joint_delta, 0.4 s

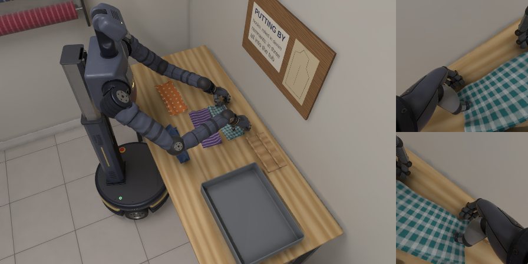R joints 46 20 -47 68 40 -54 14, 673 -109 23, 0 9 -100, 94 34 3, 44, tips 15 17 124, 21 76 125, 4 76 125, -13 77 122, -27 79 109. L joints 36 12 -48 86 0 -82 66, 609 80 23, 6 -5 -100, -94 -34 -4, 44, tips 15 -17 124, 21 -76 125, 4 -77 125, -13 -76 122, -28 -79 109. Torso joints 700. Base. Camera 301 -1175 1414, 8 60 -79, 99 -12 1

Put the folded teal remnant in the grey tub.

R491501499501494513501499t500500500i500500500m500499500r500500500l500500500 L498505488496498514515501t500500500i500501500m500501500r500501500l500501500 B500500500
